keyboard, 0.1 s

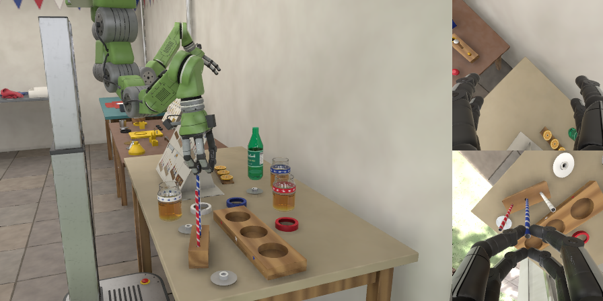R -63 297 964, 14 99 -5, 34 0 94, 3, tips 18 -9 147, 18 10 147, -18 6 146, -18 -6 146. L -108 128 2051, 44 85 30, 83 -26 -49, 126, tips 18 74 147, 18 -74 147, -18 -74 147, -18 74 147. Base. Camera 543, 0 25 97, 100 1 0

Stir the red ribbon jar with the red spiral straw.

R> a1 f1 s1 x3
